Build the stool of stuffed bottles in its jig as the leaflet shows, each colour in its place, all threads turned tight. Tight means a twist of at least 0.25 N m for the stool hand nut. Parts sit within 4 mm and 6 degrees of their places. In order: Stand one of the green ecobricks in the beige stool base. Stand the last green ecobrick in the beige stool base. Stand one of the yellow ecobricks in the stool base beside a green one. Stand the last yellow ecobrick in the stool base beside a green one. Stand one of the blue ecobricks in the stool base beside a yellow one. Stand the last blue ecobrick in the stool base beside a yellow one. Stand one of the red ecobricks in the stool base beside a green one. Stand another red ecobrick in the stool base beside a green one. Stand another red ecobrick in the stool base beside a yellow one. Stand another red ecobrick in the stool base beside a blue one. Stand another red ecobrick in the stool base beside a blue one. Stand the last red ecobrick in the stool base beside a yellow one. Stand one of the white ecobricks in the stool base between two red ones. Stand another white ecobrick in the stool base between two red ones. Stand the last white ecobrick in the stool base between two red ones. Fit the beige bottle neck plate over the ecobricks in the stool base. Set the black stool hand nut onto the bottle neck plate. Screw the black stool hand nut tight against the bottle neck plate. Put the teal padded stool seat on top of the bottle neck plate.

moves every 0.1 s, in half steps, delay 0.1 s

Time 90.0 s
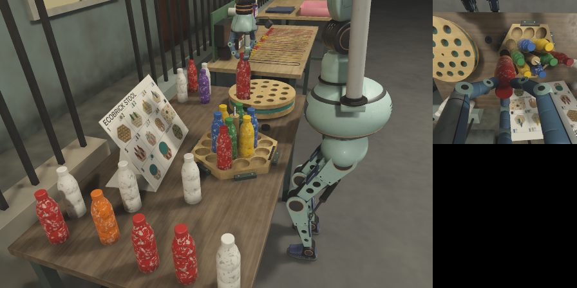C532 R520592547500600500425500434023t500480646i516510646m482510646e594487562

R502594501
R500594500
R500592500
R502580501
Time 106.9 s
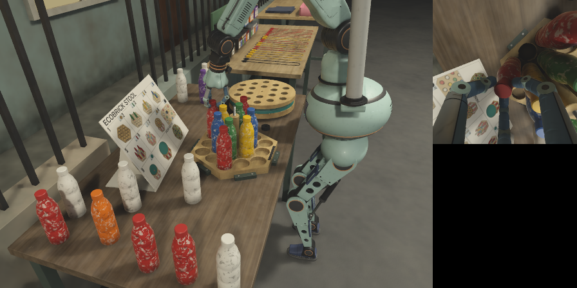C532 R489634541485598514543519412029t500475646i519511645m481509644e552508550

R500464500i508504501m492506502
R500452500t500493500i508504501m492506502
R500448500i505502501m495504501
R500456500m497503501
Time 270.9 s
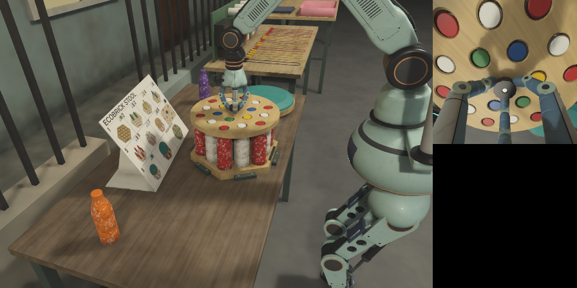C532 R510628517500600500508500600032t500476646i521512646m479512646e572509496

R500498500500604500500
R500500500500604500500
R500498500500602500500
R500498500502602501500
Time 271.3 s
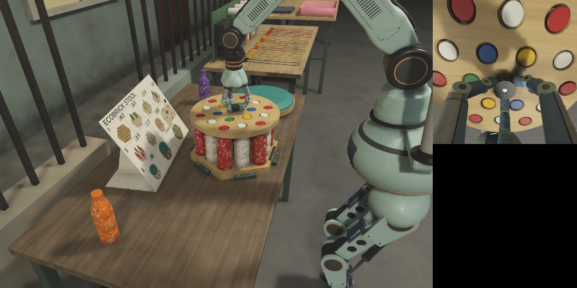C532 R509628517501600500576500565032t500476646i521512646m479512646e572509496

R500500500502600501500
R500498500500586500500
R500498500500568500500t500509497i487496495m511491495
R500498500500534500500t500503499i496499499m504497499
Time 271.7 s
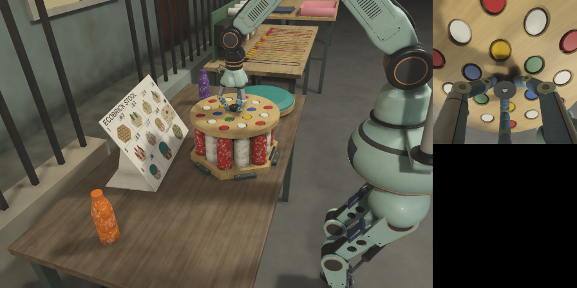C532 R509628517500600500600500501032t500476646i521512646m479512646e572509496

R500498500500504500500t500499500i501500500m499500500
R500500500500482500500t500497500i503501500m498502500
R500500500500464500500t500495500i504502500m496502500
R500500500500434500500t500494500i506503500m495504500
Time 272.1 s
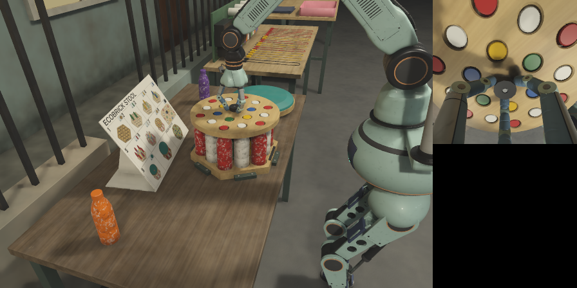C532 R509628517500600500600500502037t500473647i523513646m477513647e572509496

R500500500500408500500i504502500
R500500500500400500500m497502500
R500500500500396500500
R500500500500396500500
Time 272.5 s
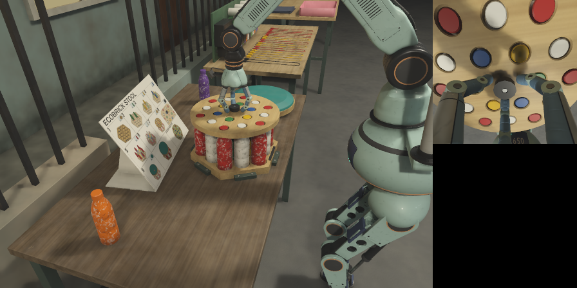C532 R509628517500600500577500564047t500468647i527516646m472516647e572509496

R500500500500396500500
R500500500501396498500
R500500500501396498500
R500500500498398499500
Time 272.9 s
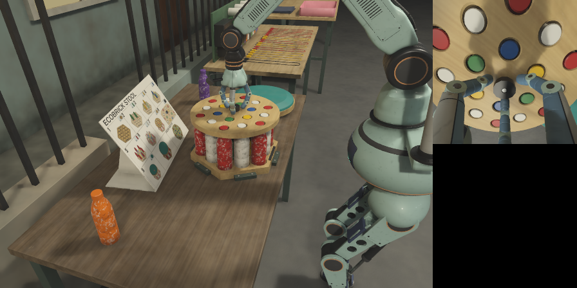C532 R509628517500600501508499600048t500468647i528516646m472516647e572509496

R500500500498398499500
R502500501500396500500
R500500500500396500500
R500500500500396500500
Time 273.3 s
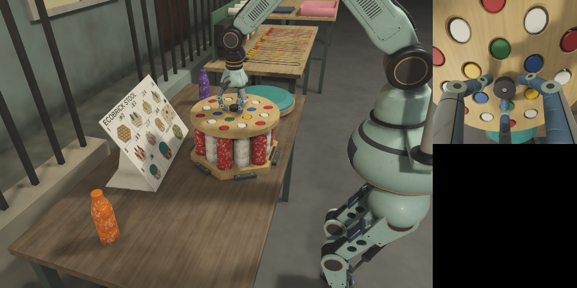C532 R510628517500600500436500577048t500468647i528516646m472516647e572509496

R500500500500396500500
R500500500501396498500
R500500500501398498500
R500500500500398500500
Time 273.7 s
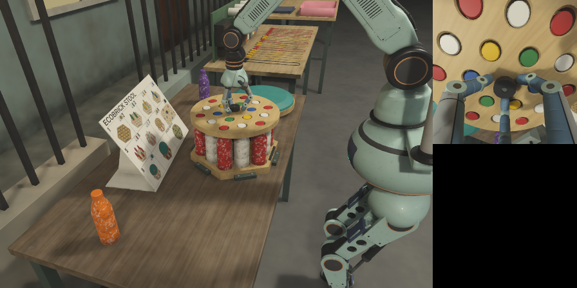C532 R509628517500600500400500508048t500468647i528516646m472516647e572509496

R500500500500396500500
R500500500501396498500
R500500500501396498500
R500500500498398499500
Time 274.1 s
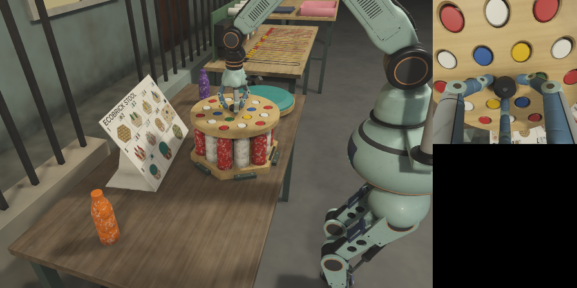C532 R509627517500600500424500435048t500468647i528516646m472516647e572509496

R500500500498396499500
R500500500500398500500
R500500500500398500500
R500500500500396500500
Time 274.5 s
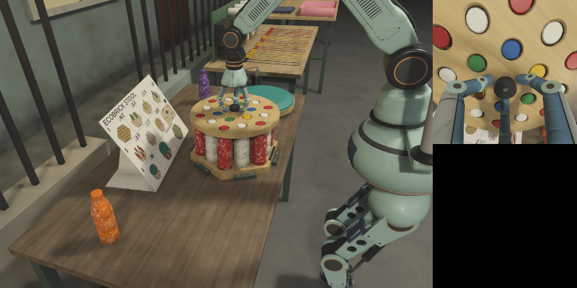C532 R509628517500600500492500400048t500468647i528515646m472516647e572509496

R500500500500398500500t500505500i496498500m505497500
R500500500500398500500
R500500500500402500500t500505500
R500500500500424500500t500505500i496498500m505497500
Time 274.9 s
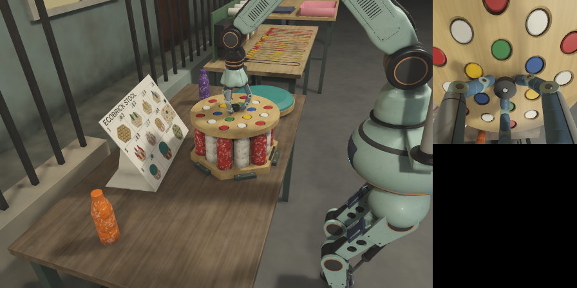C532 R509628517500600499564500423040t500472647i525514646m476514647e572509496

R500500500500452500500t500505500i496498500m505497500
R500500500500476500500t500501500m502499500
Rt500501500i499500500m503499499
Rt500506497i494496497m509496496
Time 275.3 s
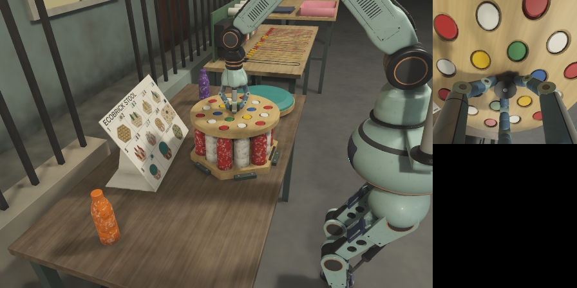C532 R509628517500600499585500448035t500475647i522513647m477512647e572509496

Rt500511495i488492494m515493493
R500500500500504500500t500514494i484490492m519491491
R500498500502516501500t500511496i487491494m516493493
R501498498502534501500t500508497i490493496m513495495
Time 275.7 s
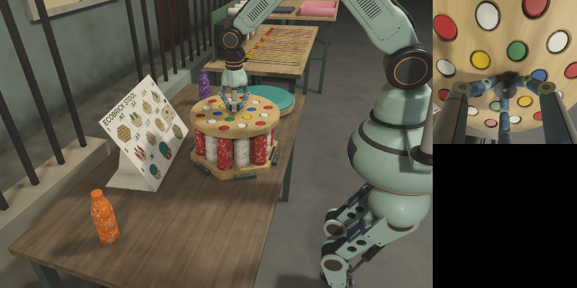C532 R509628517500600500584500445032t500476646i521512646m479511646e572509496

R503498499500564500500m512494495
R502498501500588500500t500509497i488495495
R502498501500600500500t500510496i487495495
R502498501500602500500t500511496i485493494m514493494
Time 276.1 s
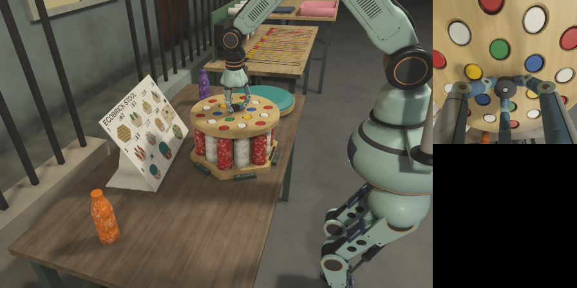C532 R509628517500600500545500411033t500476646i522512646m479512646e572509496

R503498499500602500500t500513495i484492493m515492493
R501498498500604500500i484492492m516491492
R501498498500602500500
R501498498500602500500
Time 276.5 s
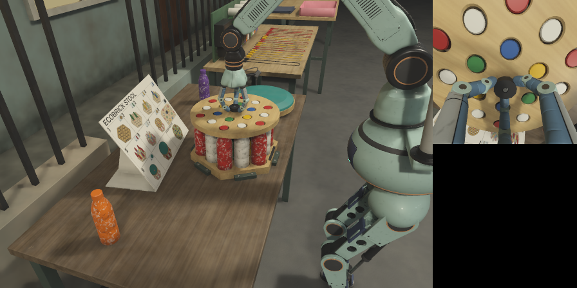C532 R509628517500600500469500405032t500476646i522512646m479511646e572509496

R501498498500604500500
R501498498500602500500
R501498498500602500500
R501498498499602502500
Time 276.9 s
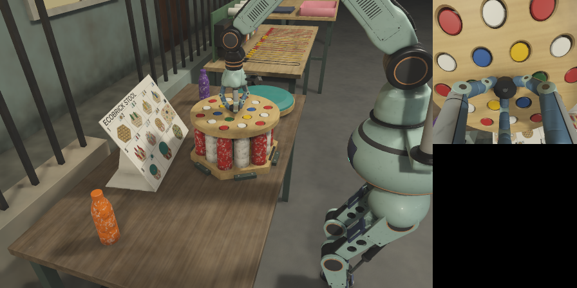C532 R510628517501600500411501454032t500476646i521512646m479511646e572509496

R499498497499602502500
R499498497500602500500
R498498499500602500500m517493492
R498498499502602501500
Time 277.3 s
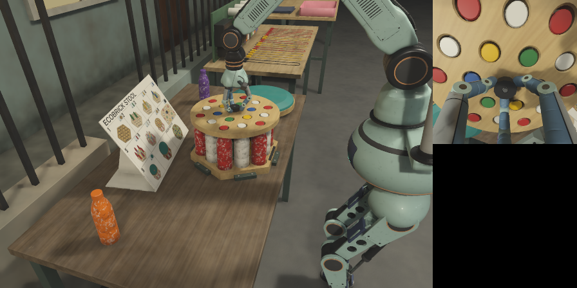C532 R510628517500600499405501530032t500476646i521512646m479511646e572509496

R498498499502602501500
R498498499499602502500
R498498499499604502500
R498498499502604501500
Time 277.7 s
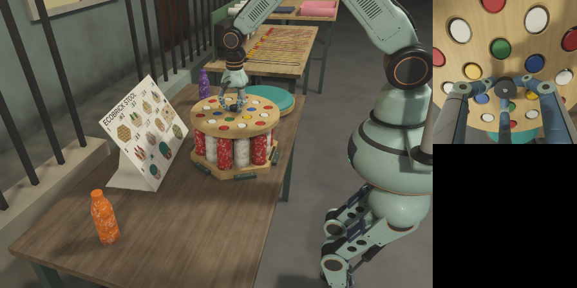C532 R510628517500600499453501588032t500476646i522512646m479512646e572509496

R498498499502602501500
R497498501499604502500
R497498501499604502500
R497498501502604501500
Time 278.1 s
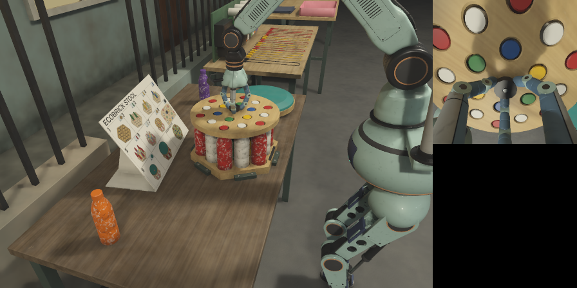C532 R510628516500600499528501596032t500476646i522512646m479512646e572509496

R499498502502602501500
R499498502500602500500
R499498502500604500500
R499498502502600501500
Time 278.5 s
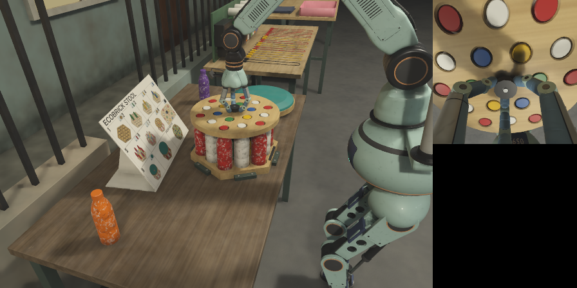C532 R510628516500600500588500548032t500477646i522512646m479512646e572509496

R500498500502586501500
R502498501500566500500t500509497i487493495m513494495
R502498501500534500500t500503499i495498499m504498499
R502498501500504500500t500499500i501501500m499500500
